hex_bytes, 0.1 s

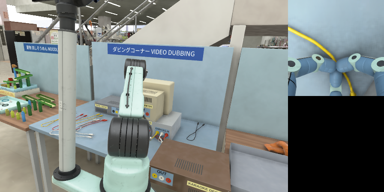R -57 622 1056, 0 100 0, 63 0 78, 1, tips 0 -8 133, 8 4 134, -7 4 134. Base. Camera 622, 1 29 96, 100 -4 0

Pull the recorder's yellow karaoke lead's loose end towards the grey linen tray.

800800800800800800FFF800800800800800800800800800800800800
